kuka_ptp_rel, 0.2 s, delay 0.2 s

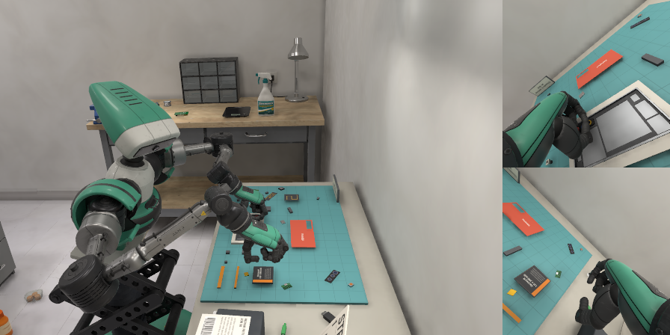R joints 95 80 -54 107 86 -80 16, 541 -358 139, 0 0 -100, 98 18 0, 16, tips 17 25 106, 17 69 107, 6 43 74, -10 40 66, -22 39 60. L joints 103 37 -85 127 48 -95 89, 492 39 16, 9 0 -100, -99 -5 -9, 0, tips 17 -40 106, 19 -50 107, 7 -45 63, -10 -43 56, -22 -42 51. Torso joints 135. Base. Camera 583 -1165 752, -8 91 -40, 100 6 -4

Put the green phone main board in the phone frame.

R: PTP_REL {A1 -0.01, A2 0.05, A3 0.01, A4 0.04, A5 0.03, A6 0.02, A7 0.00}
R: GRIP(15.9)
